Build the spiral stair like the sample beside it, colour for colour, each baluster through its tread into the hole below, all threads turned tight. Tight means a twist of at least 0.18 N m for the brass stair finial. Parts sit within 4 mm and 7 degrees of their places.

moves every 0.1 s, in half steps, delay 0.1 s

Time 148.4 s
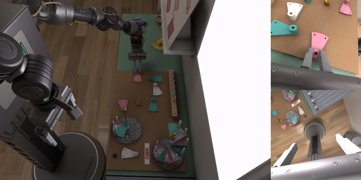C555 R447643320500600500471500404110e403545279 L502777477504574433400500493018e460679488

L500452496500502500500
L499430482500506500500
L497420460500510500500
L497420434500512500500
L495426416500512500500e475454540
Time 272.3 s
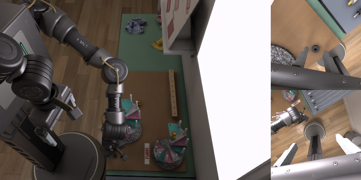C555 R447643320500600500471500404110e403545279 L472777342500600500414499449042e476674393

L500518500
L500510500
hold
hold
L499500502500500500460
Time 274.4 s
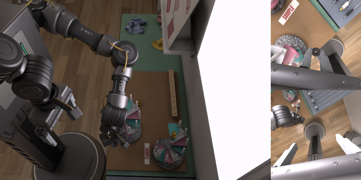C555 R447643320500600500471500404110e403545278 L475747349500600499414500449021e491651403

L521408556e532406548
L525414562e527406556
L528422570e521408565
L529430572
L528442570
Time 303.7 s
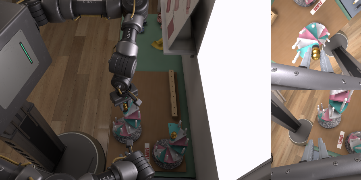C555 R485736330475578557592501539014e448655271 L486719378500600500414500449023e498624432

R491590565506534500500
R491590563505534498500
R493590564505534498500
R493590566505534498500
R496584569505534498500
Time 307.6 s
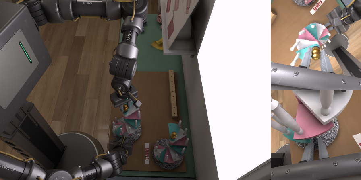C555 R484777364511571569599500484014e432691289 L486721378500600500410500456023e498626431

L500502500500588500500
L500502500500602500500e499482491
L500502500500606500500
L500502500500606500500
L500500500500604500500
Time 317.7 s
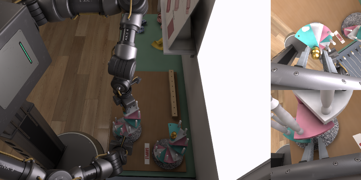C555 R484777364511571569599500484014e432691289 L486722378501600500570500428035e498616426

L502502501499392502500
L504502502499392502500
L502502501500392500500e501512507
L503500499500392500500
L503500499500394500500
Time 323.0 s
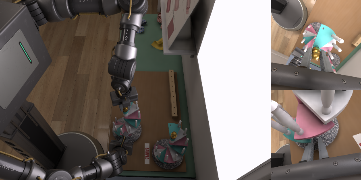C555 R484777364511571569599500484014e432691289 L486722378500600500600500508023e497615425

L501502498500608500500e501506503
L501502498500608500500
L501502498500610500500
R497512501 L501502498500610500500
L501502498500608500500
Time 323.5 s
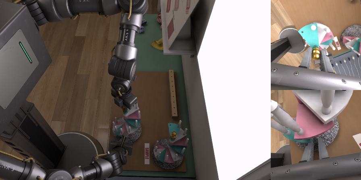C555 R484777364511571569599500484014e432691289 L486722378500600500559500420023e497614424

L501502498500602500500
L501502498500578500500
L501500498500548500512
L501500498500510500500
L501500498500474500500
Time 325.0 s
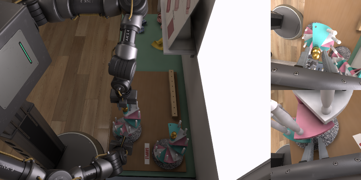C555 R484777364511571569599500484014e432691289 L486722378500600500599500513035e498621428

L503502499500394500500
L502502501500392500500
L502502501500394500500e500510504
L502502501500392500500
L503500499500392500500
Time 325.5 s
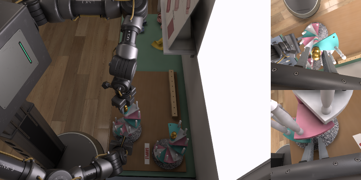C555 R484777364511571569599500484014e432691290 L486722378500600500543500590035e498624430

L502500501500392500500
L502502501500390500500
L502502501500394500500e501512503
L504500500500394500500
L503500499500392500500
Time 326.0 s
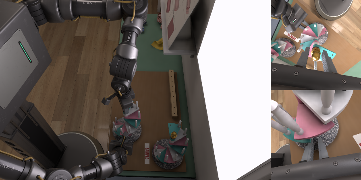C555 R484777364511571569599500484014e432691289 L486722378501600500446500584035e498628432

R497512501 L502502501500392500500e501494498
L502502501499392502500e502484494
L502500501499392502500
L502500501500394500500
L502502501500394500500e502496494
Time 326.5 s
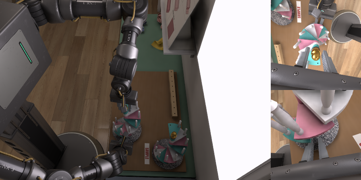C555 R484777364511571569599500484014e432691289 L486722378500600500400500498035e498629432

R497514501 L502502501500398500500e500486494
L501500498499424502500
L502500501499454502465
L504502502500474500500
L502502501500484500500
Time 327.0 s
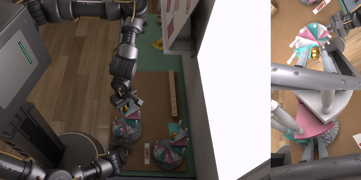C555 R484777364511571569599500484014e432691289 L486722378500600500424500434025e498628432

L501502498500492500500
hold
hold
hold
hold
L501502498500514500500
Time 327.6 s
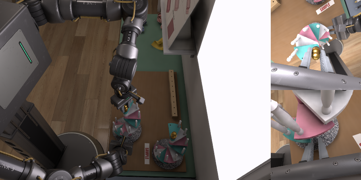C555 R484777364511571569599500484014e432691289 L486722378501600500428500430023e498628432

L501504498500534500500
L501504498500564500500e500492494
L501504498500588500500
L501504498500602500500
L501504498500604500500e499486491
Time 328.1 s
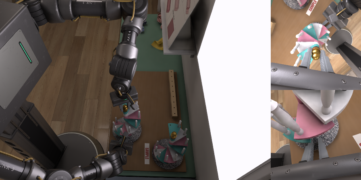C555 R484777364511571569599500484014e432691289 L486722378500600500401500485023e498626431

L501504498500602500500
L501504498500602500500
R498512499 L501504498500604500500e499482487
L501504498500606500500
R497514501 L501504498500604500500
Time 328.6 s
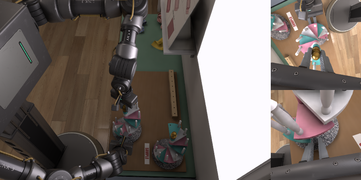C555 R484777364511571569599500484014e432691289 L486722378500600500430500572023e498621429

L501504498500602500500
L503504499500602500500
L503504499500604500500e497486486
L501504498500602500500
L501504498500602500500
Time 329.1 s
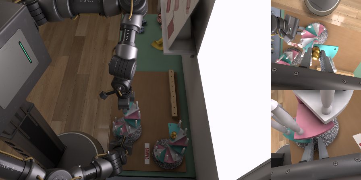C555 R484777364511571569599500484014e432691289 L486722378500600500518500598023e498618427

L501504498500602500500
L501504498500602500500e498484488
L501504498500602500500e501500498
L501504498500604500500
L503504499498602499500
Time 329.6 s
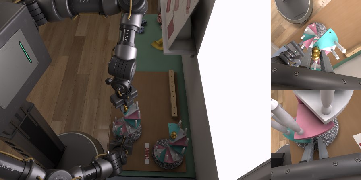C555 R484777364511571569599500484014e432691289 L486722378500600500591500542023e497616426

L501504498498602499500
L501504498500602500500e501508503
L501504498500604500500
L501504498500602500500
L501504498500598500500
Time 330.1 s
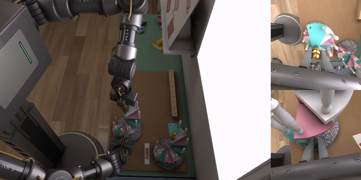C555 R484777364511571569599500484014e432691289 L486722378500600500587500451023e497615425

L501504498500574500500e501504503
L501502498500544500512e503516510
L501502498499508502500
L501502498499474502500
R498512499 L503502499500436500500
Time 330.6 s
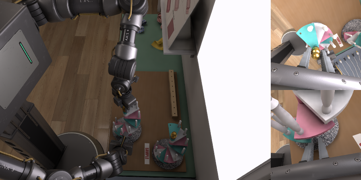C555 R484777364511571569599500484014e432691289 L486722378500600500571500429035e498617426

L503502499500408500500
L502502501500394500500
R498514499 L502502501500390500500
L502500501500392500500e500512504
L502500501500394500500
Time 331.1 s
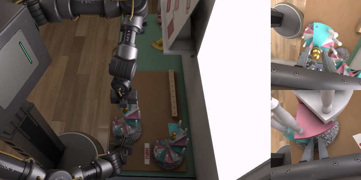C555 R484777364511571569599500484014e432691289 L486722378500600500599500516035e498622429

L503502499500392500500
L502502501500392500500
L502502501500392500500e500512506
L503502499500394500500
L503500499500392500500
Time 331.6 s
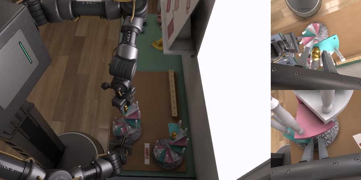C555 R484777364511571569599500484014e432692289 L486723378500600500538500592035e498626431

L503500499500392500500
L502502501499392502500e500512504
L504502502499392502500
L502502501500392500500e501494498
L502502501502394501500e500490494
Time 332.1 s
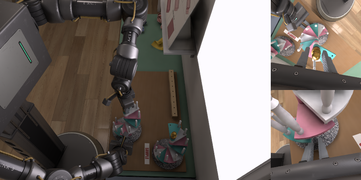C555 R484777364511571569599500484014e432691289 L486723378500600500441500581035e498628432

L503500499502392501500
L503500499500392500500e500512500
L502502501500392500500e501496498
L502502501500392500500e500486494
L503502499500392500500
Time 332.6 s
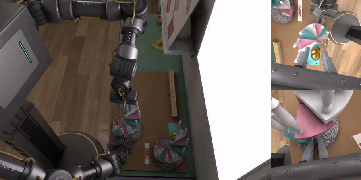C555 R484777364511571569599500484014e432691289 L486723378500600500400500493035e498627431

R498512499 L503500499500398500500
L502502501499422502500
R498514499 L502502501499454502465
L502500501500474500500e500500500
L503500499500484500500
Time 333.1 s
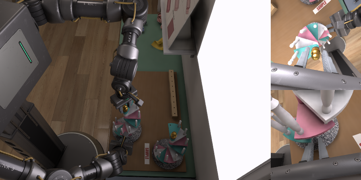C555 R484777364511571569599500484014e432691289 L486722378500600500423500436035e498630432

L503502499500492500500
hold
hold
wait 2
L501502498500510500500
L500502500500522500500
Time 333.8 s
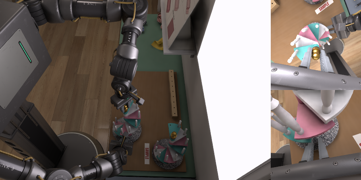C555 R484777364511571569599500484014e432691289 L486722378500600500424500435023e498630432

L500502500500536500500
L500502500500548500500
L500502500500556500500e500486494
L501502498500562500500
L501502498500562500500
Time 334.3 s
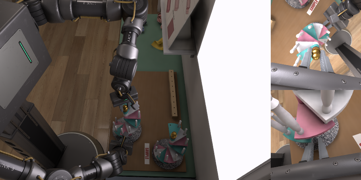C555 R484777364511571569599500484014e432691289 L486722378500600500403500474023e498627431

L500502500500558500500
L500502500500556500500
L501502498500554500500
L501502498500552500500
L500502500500550500500
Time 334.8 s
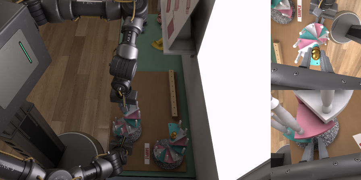C555 R484777364511571569599500484014e432691289 L486722378500600500403500524023e498626431

L500502500500548500500e500490496
L501502498500546500500
R498512499 L501502498500544500500
L501502498500544500500
L501502498500542500500
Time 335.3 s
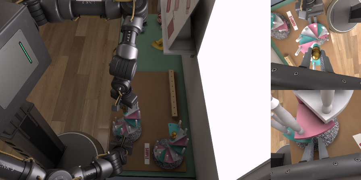C555 R484777364511571569599500484014e432691289 L486722378500600500421500562023e498624430

L500502500500540500500
L500502500500540500500
R497514501 L501502498500538500500
L501502498500536500500e499490491
L501502498500536500500
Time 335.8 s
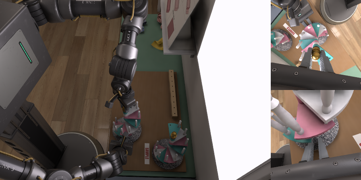C555 R484777364511571569599500484014e432691289 L486722378500600500448500585023e498623429

L500502500500534500500
L501502498500534500500
L501502498500532500500
R498512499 L501502498500532500500
L503502499500532500500
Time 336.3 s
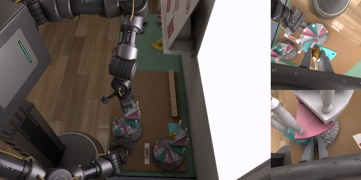C555 R484777364511571569599500484014e432691290 L486722378500600500477500597023e498621429

L501502498500530500500
L501502498500530500500
L501502498500528500500
L501502498500528500500
L501502498500528500500
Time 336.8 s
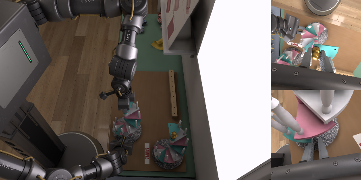C555 R484777364511571569599500484014e432691290 L486722378500600500504500600023e498621428

L501502498500526500500
L501502498500526500500e499492493
L501502498500526500500
L501502498500526500500
L501502498500524500500
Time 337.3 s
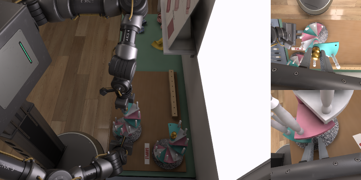C555 R484777364511571569599500484014e432691289 L486722378500600500528500596023e498619428

L501502498500524500500
R498514499 L501502498500524500500
L501502498500524500500
L501502498500524500500
L501502498500524500500
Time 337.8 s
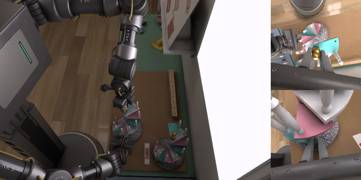C555 R484777364511571569599500484014e432691289 L486723378500600500549500587023e498619427

L501502498500522500500
L501502498500522500500
L501502498500522500500
L501502498500522500500
L501502498500520500500
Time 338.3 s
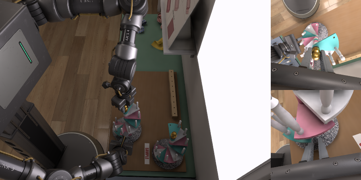C555 R484777364511571569599500484014e432691289 L486723378500600500565500576023e498618427

L501502498500520500500
L501502498500520500500e499492493
L501502498500522500500
L501502498500520500500
L501502498500520500500
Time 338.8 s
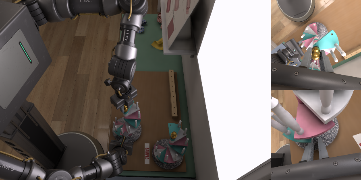C555 R484777364511571569599500484014e432691289 L486723378500600500578500562023e497617426

L501502498500520500500
L501502498500520500500
L501502498500518500500
L501502498500518500500
L501502498500518500500
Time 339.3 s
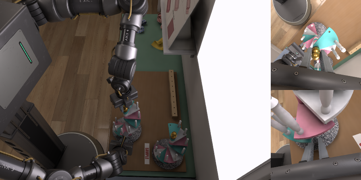C555 R484777364511571569599500484014e432691289 L486723378500600500588500547023e497616426

L501502498500518500500
L501502498500518500500
L501502498500518500500
L501502498500518500500
L501502498500518500500
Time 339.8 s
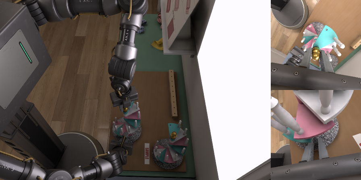C555 R484777364511571569599500484014e432691289 L486723378500600500595500532023e497616425

L501502498500518500500
L501502498500518500500
L501502498500516500500
L501502498500516500500
L501502498500518500500e501510503
